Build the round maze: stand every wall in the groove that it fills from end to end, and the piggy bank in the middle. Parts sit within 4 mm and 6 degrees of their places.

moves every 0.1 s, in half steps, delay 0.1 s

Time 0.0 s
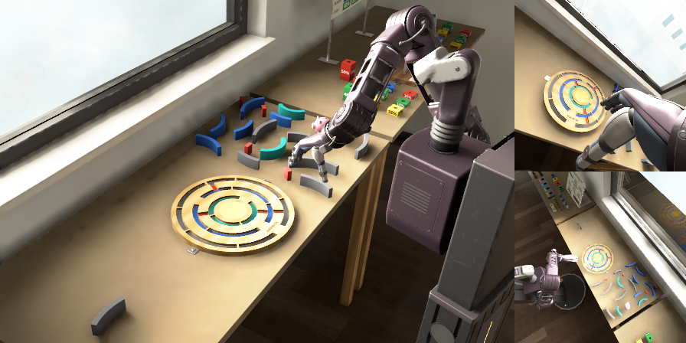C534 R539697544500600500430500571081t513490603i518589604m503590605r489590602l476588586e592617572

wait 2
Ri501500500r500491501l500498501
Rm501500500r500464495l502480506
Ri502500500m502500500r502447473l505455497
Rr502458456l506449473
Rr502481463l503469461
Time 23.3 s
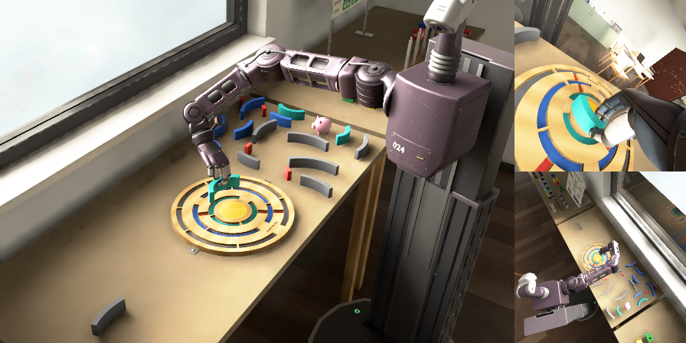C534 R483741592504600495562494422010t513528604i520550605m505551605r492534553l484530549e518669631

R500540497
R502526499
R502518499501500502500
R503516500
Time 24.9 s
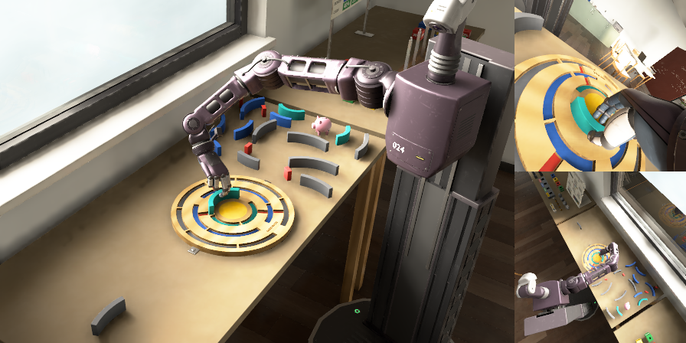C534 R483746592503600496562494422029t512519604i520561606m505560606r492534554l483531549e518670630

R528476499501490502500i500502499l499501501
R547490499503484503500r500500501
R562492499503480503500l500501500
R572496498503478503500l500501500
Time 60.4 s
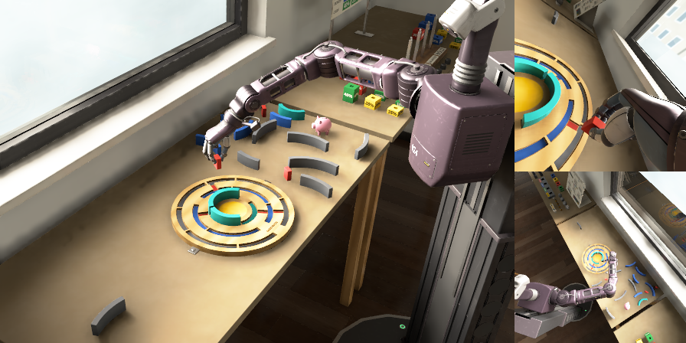C534 R478736610498600498409497459010t512528604i520550605m505550605r492533554l484530549e558670644

R495504485500492500500
R498500493
hold
hold
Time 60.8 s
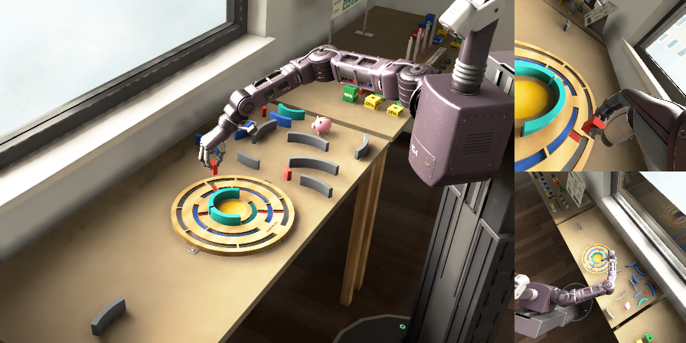C534 R477737607498600498411497454010t512528604i520550605m505550605r492533554l484530549e556671642

hold
hold
hold
R504498499
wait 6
R501512496502502501500
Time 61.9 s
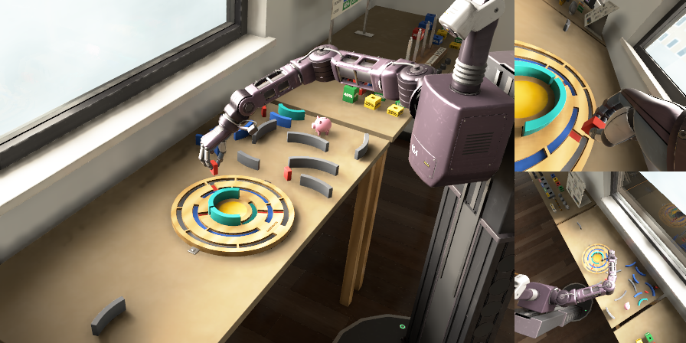C534 R477737608498600498411497454010t512528604i520550605m505550605r492533554l484530549e556671643

R502528494503504503500
R503544497
R503552497
R503542499
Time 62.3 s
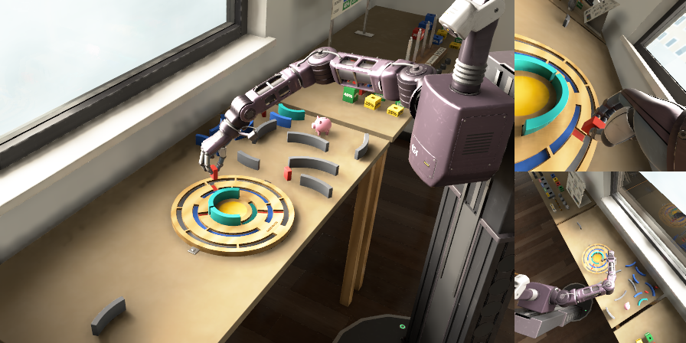C534 R477744607497600499410497456010t512528604i520550605m505550605r492533554l484530549e555675641

R501526498
R501516498
R503514499
R503510499
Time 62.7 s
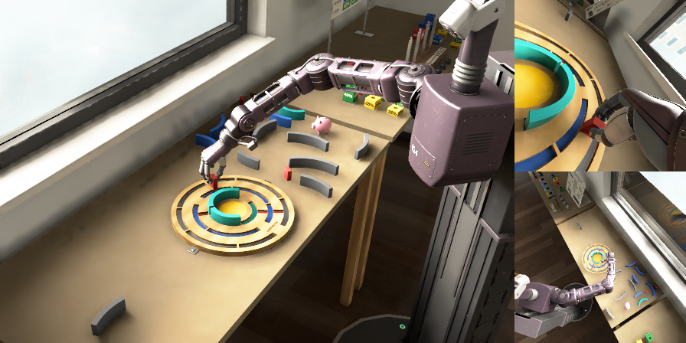C534 R477750607497600499410497456010t512528604i520550605m505550605r492533554l484530549e554677639

hold
hold
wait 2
R503500499t500505498i500497499m500498499
Rt500501500i500499500m500499500
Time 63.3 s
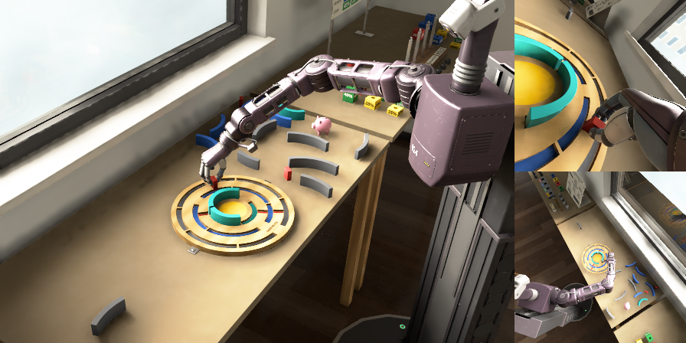C534 R477751607497600499410497456010t512528604i520550605m505551605r492533554l484530549e554677639

Rt500498500i500502500m500502500
R503494497t500496500i500505500m500504500
R503470499t500492500i500510500m500509500l500501500
R504448501500502500500m500507500r500500501
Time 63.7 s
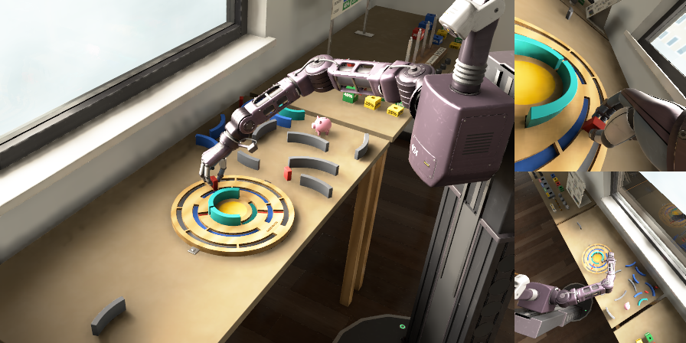C534 R477750607497600499410497456017t512524604i520553605m505554605r492533554l484530549e555676640

R509456516501508498500t501496500i500505500l499502501
R517476534501514498500
R530486564500524500500r499500501l500501500
R541486587500532500500l500501500
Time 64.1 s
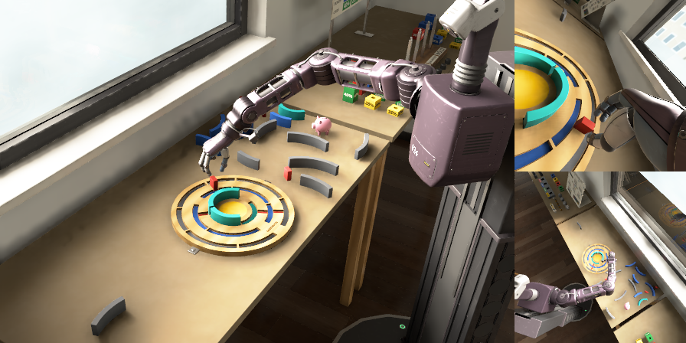C534 R479743612497600499407497462028t513519604i520560605m505560605r492533555l482532550e560672646

R546486600501536498500
R546486602501538498500l500501500
R545488604501538498500
R546492602500538500500
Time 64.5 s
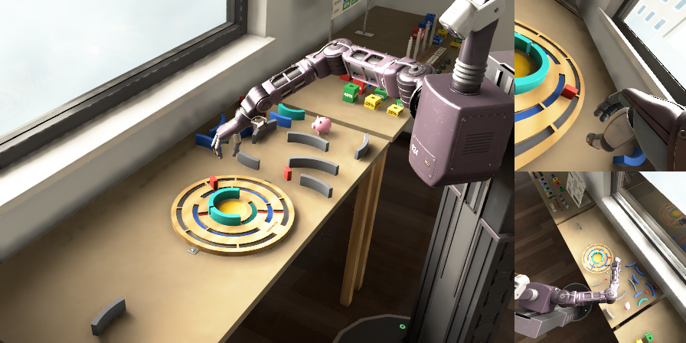C534 R488740634498600500401498488028t513519604i520560605m505560605r491533555l482533550e572668654

R547496604501538498500
R546498602501538498500
R544502601501538498500
R544506601500538500500
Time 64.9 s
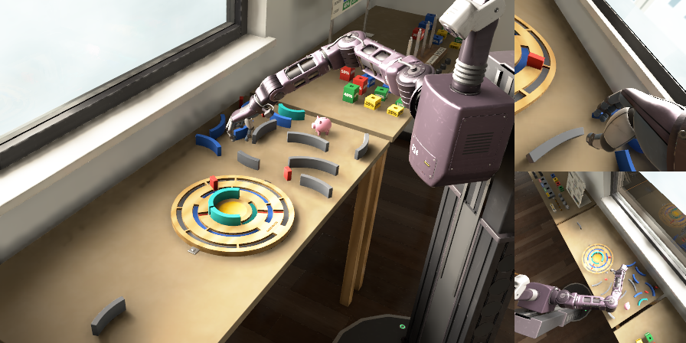C534 R498740656499600500401499516028t513519604i520560605m505560605r491533555l482533550e582665659

R545510604500538500500
R545510604501538498500
R542512601501538498500
R542516596501536498500
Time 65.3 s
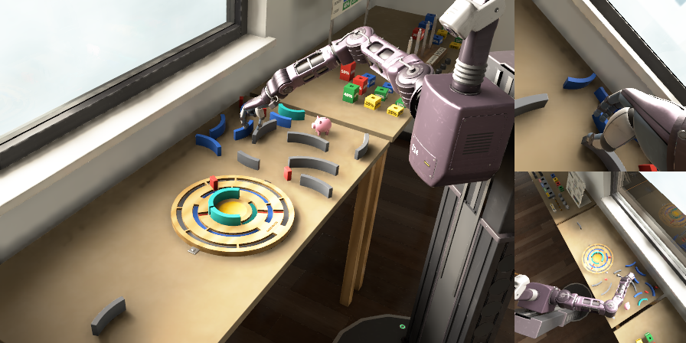C534 R507742677500600500409500542028t513519604i520560605m505560605r491533555l482533550e586663660

R531522571500528500500
R520526544500518500500
R510520521
hold
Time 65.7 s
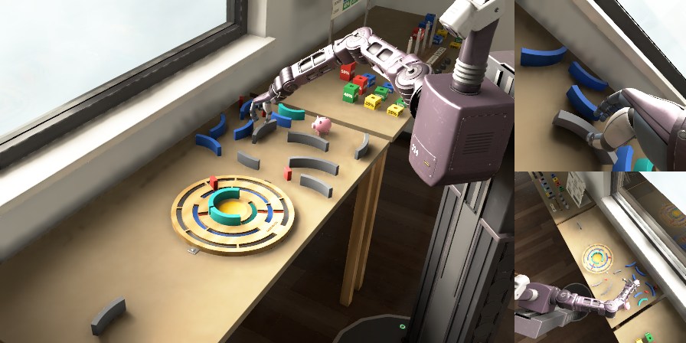C534 R513747691500600499418500557028t513519604i520560605m505560605r491533555l482533550e585665660

R501502498501502498500
hold
hold
hold
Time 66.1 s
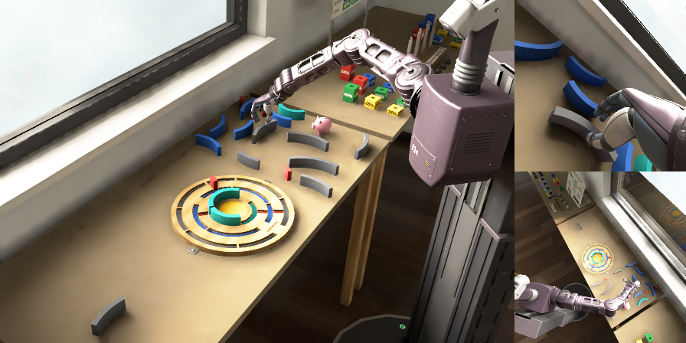C534 R513748692501600499419501558028t513519604i520560605m505560605r491533555l482533550e584665660

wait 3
R499500496
hold
R501498496
hold
R501498496
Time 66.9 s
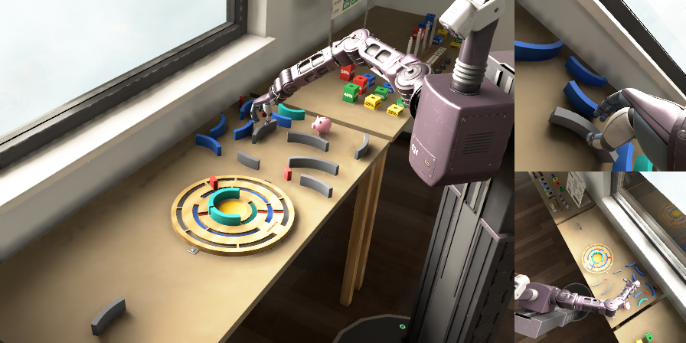C534 R513748692501600499419501558028t513519604i520560605m505560605r491533555l482533550e584665660

R501508496501500503500t500504500i500494500m500495500
R503528497501498503500
R503532497t500504500i499494500m500495500
R501522496t500504500i499494500m500495500
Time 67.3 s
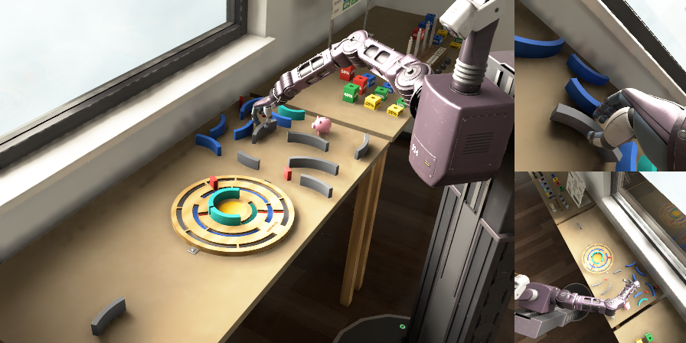C534 R513752692500600500418500558019t513522604i520554605m505555605r491533555l482533550e583667659

R501510496i500494500m500495500
R503504497t500503500i500494500m500495500
Rt500504500i500494500m500495500
R501500496t500499500i500499499m500495500
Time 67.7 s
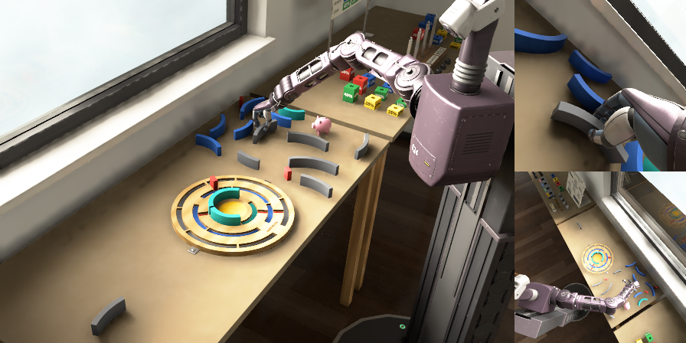C534 R514753692500600500418500558012t513525605i520548606m505549606r491533555l482533550e582668658

Rt500503499i499497499m500499499
Rt501510497i499495498m500498498r500501499l500500499
Rt501517495i499493498m500496497r500500497l500500498
Ri499492497m500494497l502498499
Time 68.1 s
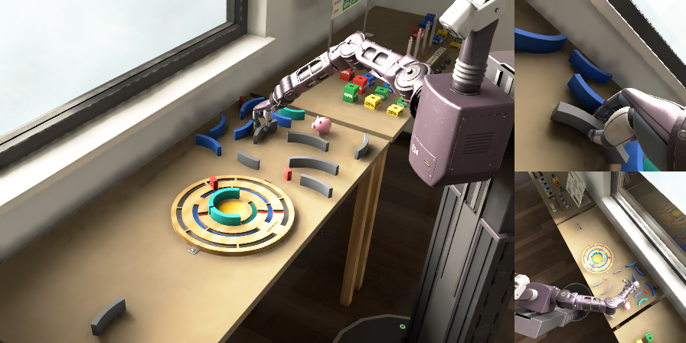C534 R514754692500600500418500558010t513526604i520547606m505548605r491534554l482533549e582668658

Ri498492497
hold
Rt502515495l501499501
hold
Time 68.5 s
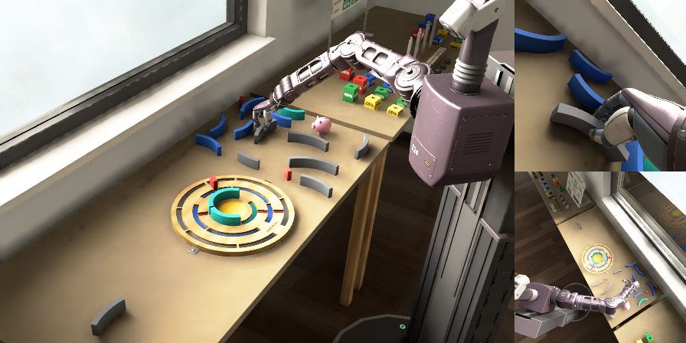C534 R514754692500600500418500558009t512526604i520547606m505548605r491533553l483531549e582668658

Rl501499501
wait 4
R501498498
R501494498502502501500
R501488498
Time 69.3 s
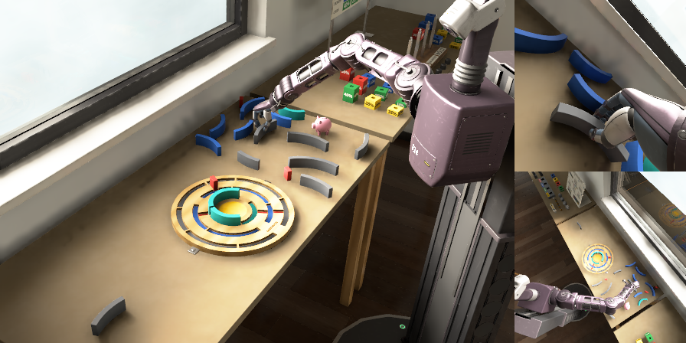C534 R514754692500600500418500558009t512526604i520547606m505548605r491533553l484530550e582668658

R501478496
R501460496
R501448496
R501462496
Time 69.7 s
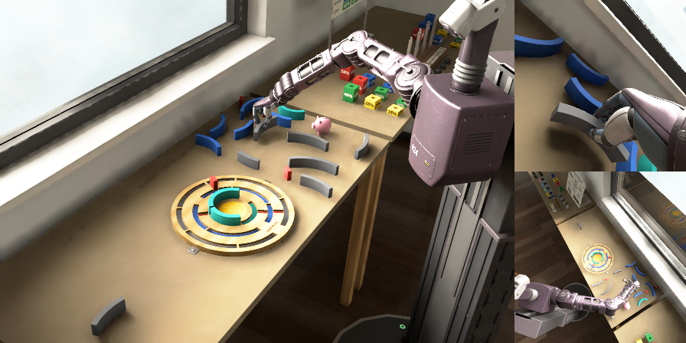C534 R513748692499600501419499558009t512526604i520547606m505548605r491533553l484530550e586664660

R501484496
hold
hold
R492468482
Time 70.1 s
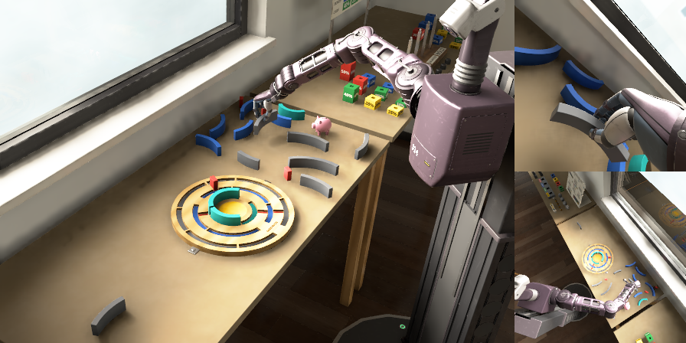C534 R513744692499600501419499558009t512526604i520547606m505548605r491533553l484530550e586663660

R482442462
R468448437500498500500
R456472418
R446486408
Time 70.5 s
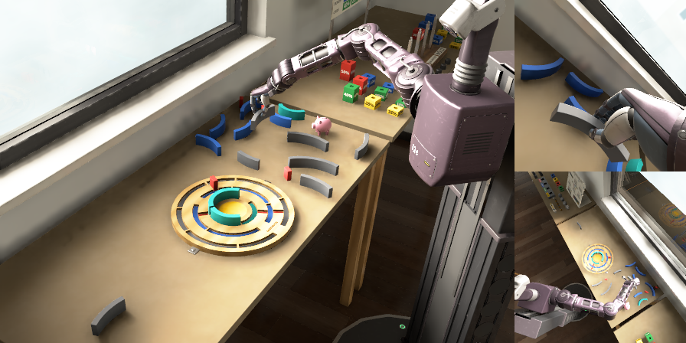C534 R509736683499600501418499558009t512526604i520547606m505548605r491533553l484530550e587662661

R445488405500498500500
R448488404
R448490404500498500500
R447492406
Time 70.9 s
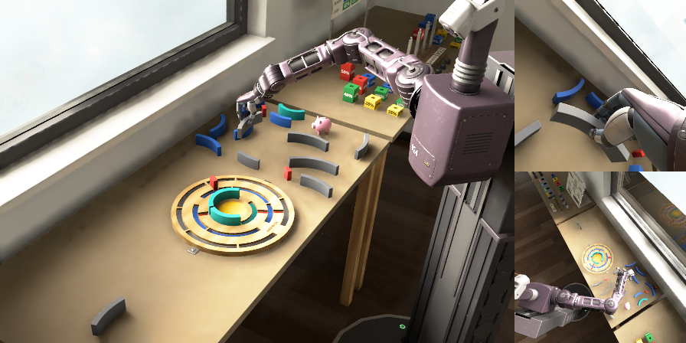C534 R497733664500600501418499557009t512526604i520547606m505548605r491533553l484530550e579665657

R448494404499498502500
R448496404
R448498404500498500500e436516460
R446502404500498500500
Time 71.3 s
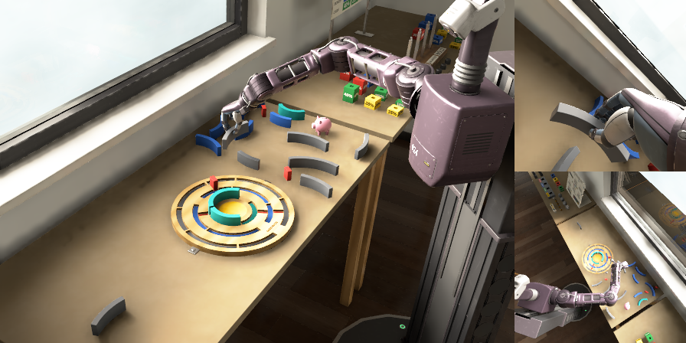C534 R486732644499600500417499556009t512526604i520547606m505548605r491533553l484530550e566670651

R446502404
R448506404500498500500
R449506407499496502500
R449508407
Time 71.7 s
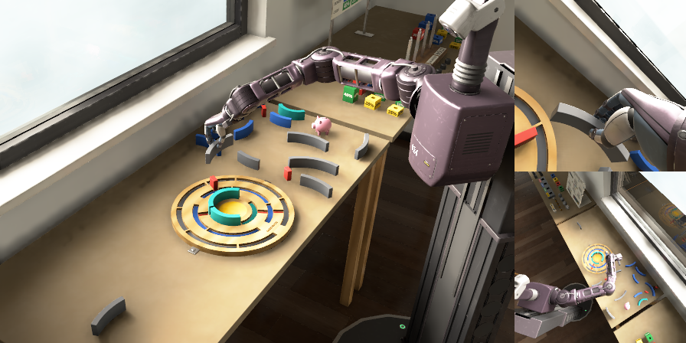C534 R474734625499600500416499555009t512526604i520547606m505548605r491533553l484530550e553674639

R449508407
R449510407
R453510413502498501500e450510416
R465508432
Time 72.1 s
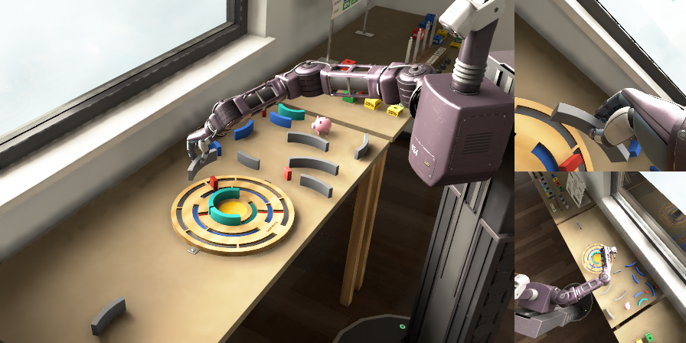C534 R463736606499600500416499554009t512526604i520547606m505548605r491533553l484530550e542678622

R479504458
R492502480
R497500490
hold
